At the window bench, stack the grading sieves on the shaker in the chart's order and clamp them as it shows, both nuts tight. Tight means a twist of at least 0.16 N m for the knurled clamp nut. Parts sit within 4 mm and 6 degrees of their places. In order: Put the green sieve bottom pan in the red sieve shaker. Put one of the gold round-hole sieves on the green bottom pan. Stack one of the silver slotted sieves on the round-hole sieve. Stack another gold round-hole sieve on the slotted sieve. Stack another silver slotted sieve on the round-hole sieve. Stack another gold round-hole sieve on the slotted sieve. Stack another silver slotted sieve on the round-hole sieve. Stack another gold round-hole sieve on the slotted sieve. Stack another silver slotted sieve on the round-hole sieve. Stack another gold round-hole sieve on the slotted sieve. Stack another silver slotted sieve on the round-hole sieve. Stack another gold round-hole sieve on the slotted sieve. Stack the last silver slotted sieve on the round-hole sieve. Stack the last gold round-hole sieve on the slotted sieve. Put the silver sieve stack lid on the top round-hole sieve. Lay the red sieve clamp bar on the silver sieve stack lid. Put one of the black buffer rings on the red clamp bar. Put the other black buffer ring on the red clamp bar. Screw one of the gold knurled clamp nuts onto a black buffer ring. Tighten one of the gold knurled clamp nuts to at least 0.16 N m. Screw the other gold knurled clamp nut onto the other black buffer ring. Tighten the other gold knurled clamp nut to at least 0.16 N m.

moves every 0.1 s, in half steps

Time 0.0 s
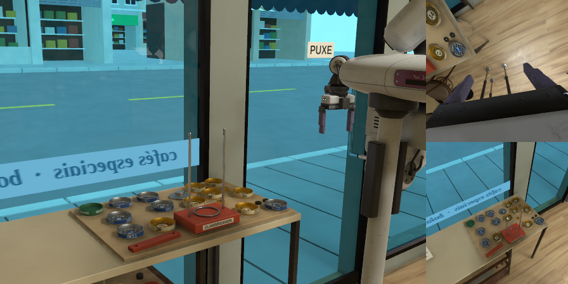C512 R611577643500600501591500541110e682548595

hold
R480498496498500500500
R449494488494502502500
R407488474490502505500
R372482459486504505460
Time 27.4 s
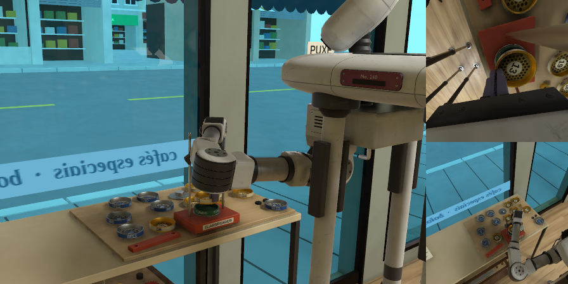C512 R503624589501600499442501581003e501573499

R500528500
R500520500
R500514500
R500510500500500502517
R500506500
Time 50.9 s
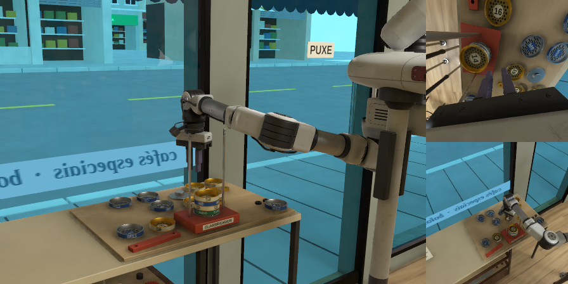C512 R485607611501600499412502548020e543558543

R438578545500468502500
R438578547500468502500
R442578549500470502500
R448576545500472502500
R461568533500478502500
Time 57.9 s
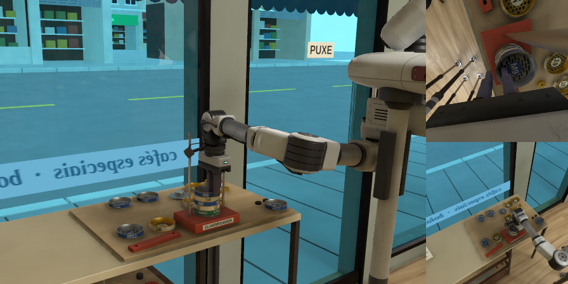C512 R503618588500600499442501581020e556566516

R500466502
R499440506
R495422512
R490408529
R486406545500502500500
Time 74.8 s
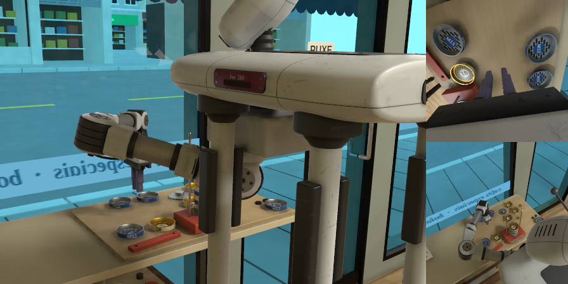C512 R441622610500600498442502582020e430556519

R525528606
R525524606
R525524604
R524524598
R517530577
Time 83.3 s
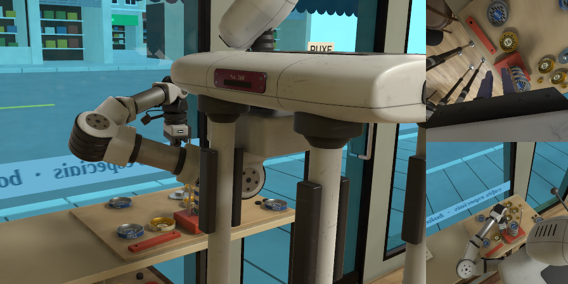C512 R473594574501600500470500596020e435554494

R454608506500526502500e487566485
R464612507500522502500e487568491
R474616506500518502500e490566495
R482612506500514500500
R490596505500508500500
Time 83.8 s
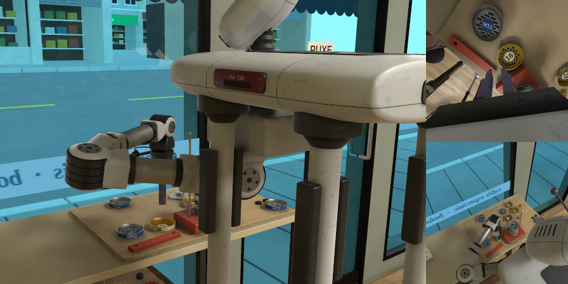C512 R464623575500600499489501599020e432570491

R496572502
R500542502502502502500
hold
R500502500
R500500500
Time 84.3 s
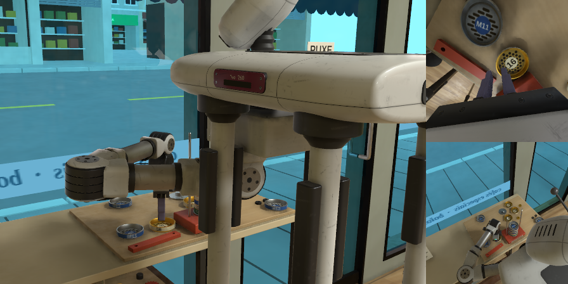C512 R463633575500600500491500600020e431575491

hold
hold
R502520500
R502540502
R502546502
R500536500
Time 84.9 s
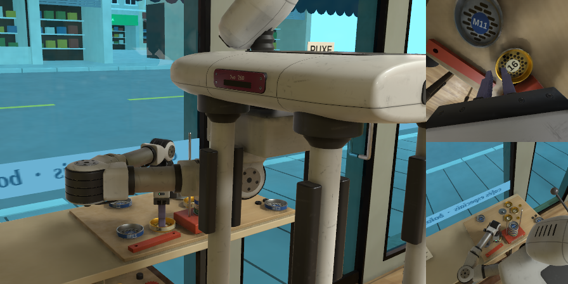C512 R464639576500600500491500600020e431578491

R500520500
hold
hold
R500500500500500500480
hold
hold
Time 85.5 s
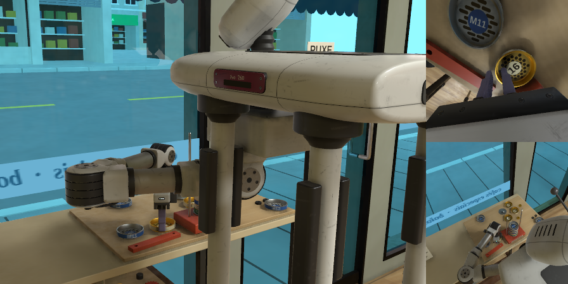C512 R464642576500600500491500600013e431580491

hold
hold
hold
R500498500
R500488500
R500476500
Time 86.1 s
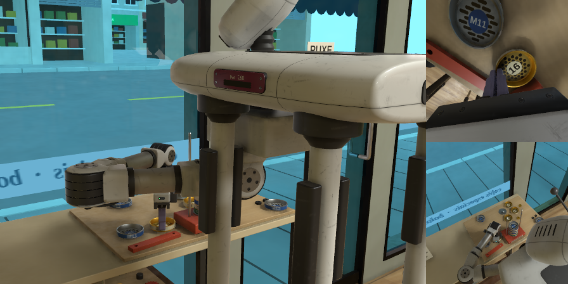C512 R464641576500600500491500600003e431579491

R500456500
R500444500
R500458500
hold
hold
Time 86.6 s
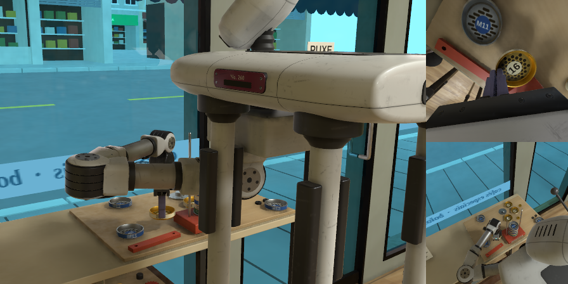C512 R464632576500600500491500600003e431574491

hold
hold
R508470501500498500500
R516436505500494500500
R523410510500492500500
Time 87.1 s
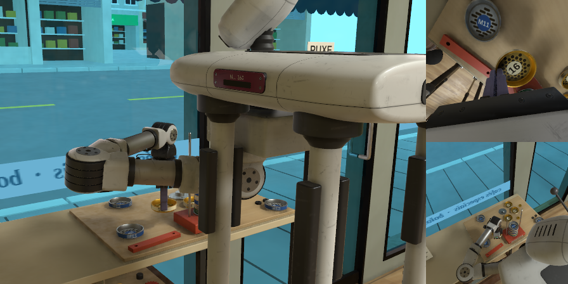C512 R466624576499600500488500599003e431571492

R525400514500492500500
R526394518500490500500
R524392520500490500500
R520394528500488498500
R519398539500486498500
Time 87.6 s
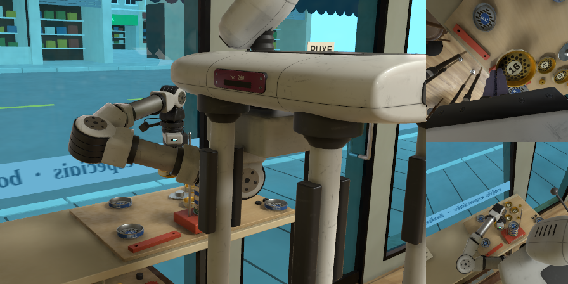C512 R472597582500600500479500598003e432555501

R521410554500482500500
R527428564500478500500
R551456562500476500500
R576480550500476500500e511468583
R597500526500476500500e507488578
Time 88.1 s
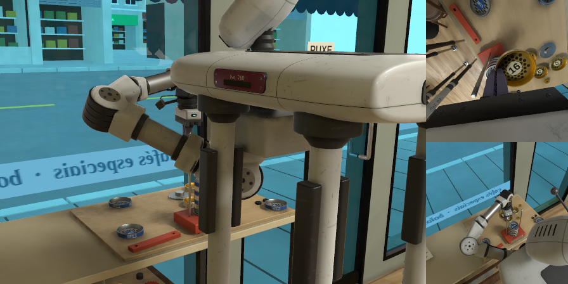C512 R484584596499600499460501592003e436541519

R600516500502476500500e502506568
R588540474502474500500e498516544
R569558462500476498500e489532531
R543566466500482498500e484544521
R524558476500488498500e485540513
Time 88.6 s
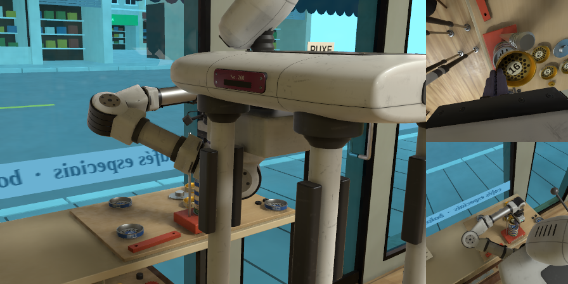C512 R502596590500600499443500582003e435546531

R509540487
R504520496
R500508500
R500504500
hold
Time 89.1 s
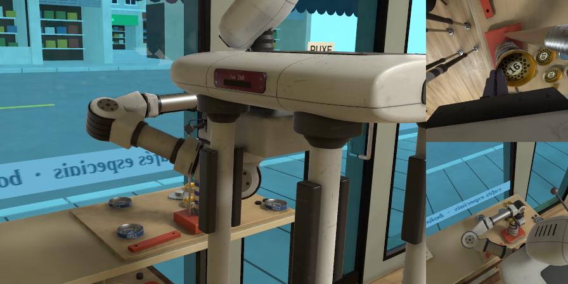C512 R503600589500600499442501581003e434549532

hold
R500500500
hold
R500502500
R500510498
R500520498
R500524498
R500520500
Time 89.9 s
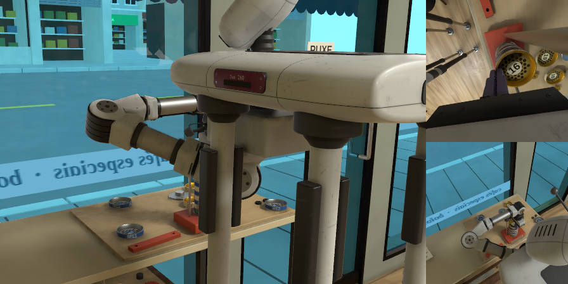C512 R503603589500600499442501581003e433551532

R500514500
R500510500500500500517
R500506500
hold
hold
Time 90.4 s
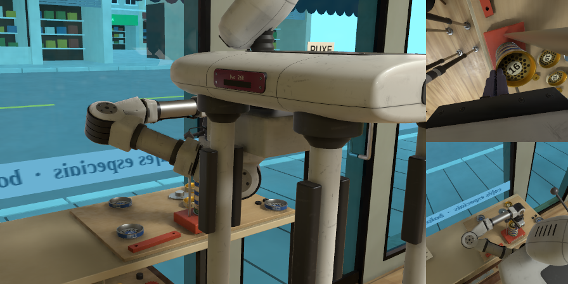C512 R503606589500600499442501581008e433551532

hold
hold
hold
hold
R500484500
R500466500
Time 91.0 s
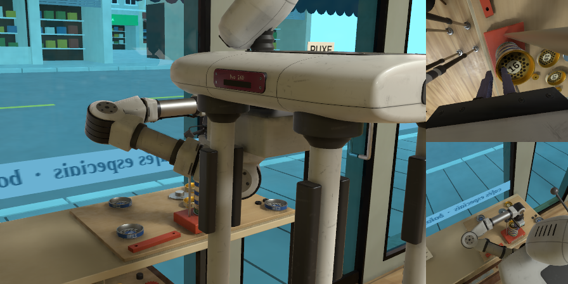C512 R503604589500600499442501581020e433551532

R500440500
R498420496
R493416491
R482426479
R459450463
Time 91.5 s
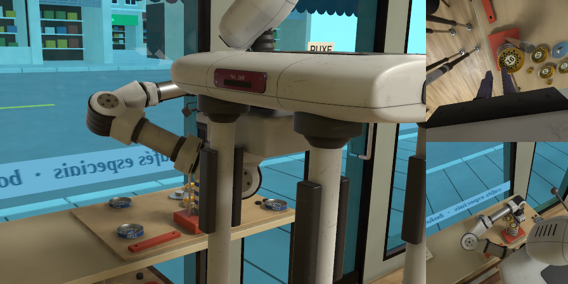C512 R501585586500600500442501581020e435545528

R435474449
R417496443e487534391
R409514443e499526374
R408536452e511518371
R412554461e520514382
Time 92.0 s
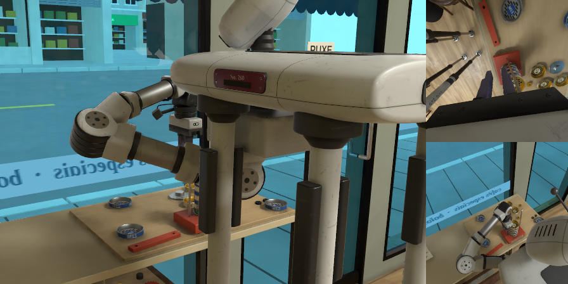C512 R479588572501600499442501581020e433552501

R415568471500500502500e520520402
R420574479e512540427
R424580482
R426584484
R428586484
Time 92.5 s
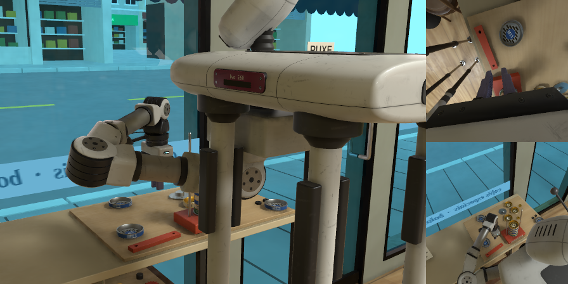C512 R460608567501600500442501582020e436563482

R431586486
R435590487
R443590491
R461578493
R478562498
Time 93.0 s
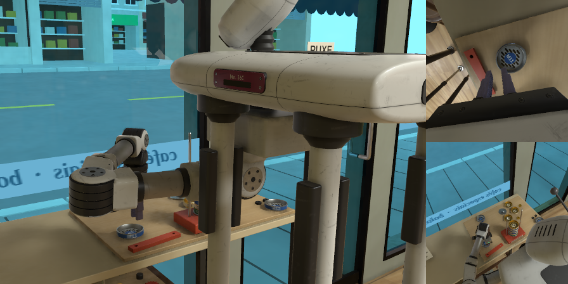C512 R446630564501600499442501581020e438578474

R490536499
R496516500
hold
hold
hold
R500520498
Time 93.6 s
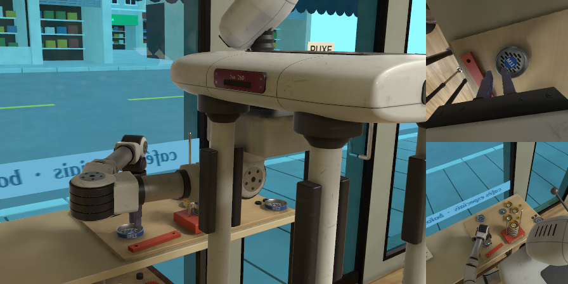C512 R445633564500600500442500581020e439580474

R502540498
R502546498
R500538500
R500522500
hold
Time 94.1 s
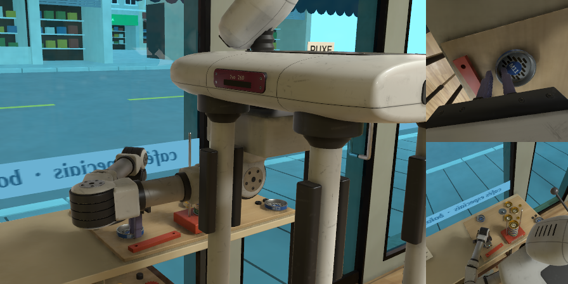C512 R445642563500600500442500581020e439584473

R500500500
R500500500500500500480
hold
hold
hold
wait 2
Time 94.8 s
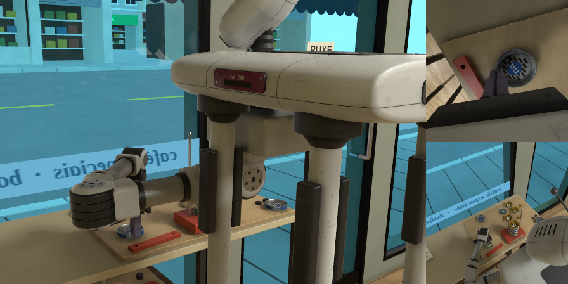C512 R445642563500600500442500581003e439584473

R500498500
R500488500
R500474500
R500456500
R500444500
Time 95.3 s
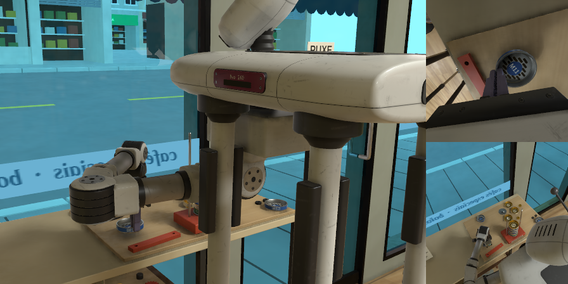C512 R445636563500600500442500581003e439582473

R500458500
hold
hold
hold
hold
R507476517
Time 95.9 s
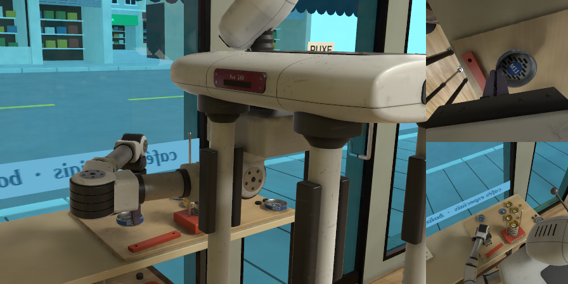C512 R445632563500600500442500581003e439579474

R513450535
R520428550
R525420556
R529412558
R531412558
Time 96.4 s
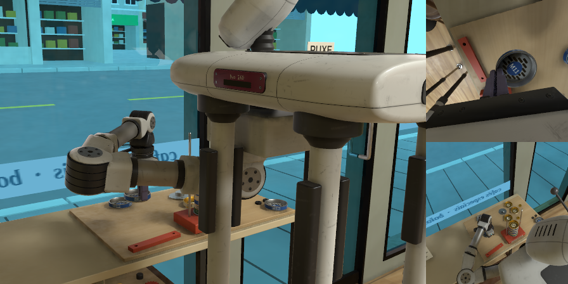C512 R450615575500600499442500581003e433568488

R535412555e494428567
R541414553e505412560
R548414548e509418559
R556418543e509434559
R566428541e504458568
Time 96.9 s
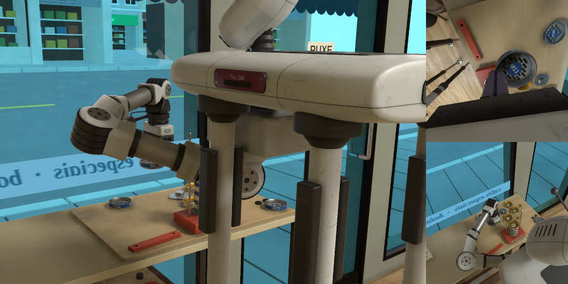C512 R462593588500600499442500581003e434549504

R578440540e506466574
R589458535
R599478528
R605496513e510478565
R604512497e505494562
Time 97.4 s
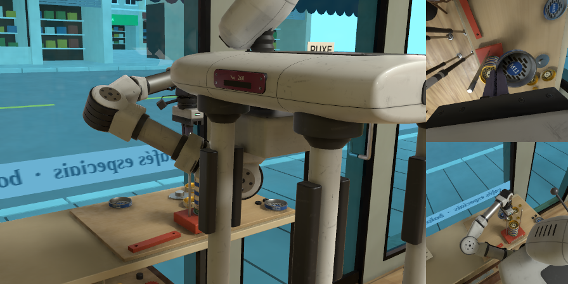C512 R485583596499600499442500581003e436541522

R594530478e495522555
R581542463e491526539
R557548463
R534548473
R513534485
